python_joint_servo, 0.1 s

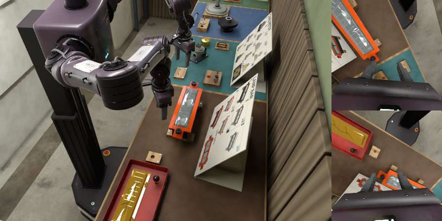R joints 117 43 -113 132 -74 12 156, 350 -144 218, 0 0 -100, -36 93 0, 60. L joints 126 43 -130 118 -66 17 -158, 423 198 217, -1 0 -100, -67 74 0, 60. Torso joints 825. Base. Camera 416 -850 950, -5 69 -72, 100 7 0
right.servo_j([2.036, 0.745, -1.971, 2.298, -1.292, 0.202, 2.716])
right.gripper.move(0.060)
left.servo_j([2.206, 0.746, -2.262, 2.066, -1.157, 0.296, -2.752])
left.gripper.move(0.060)
torso.move(0.825)
base.move(0.000, 0.000, 0.000)

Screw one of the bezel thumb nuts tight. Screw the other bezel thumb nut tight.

finish()
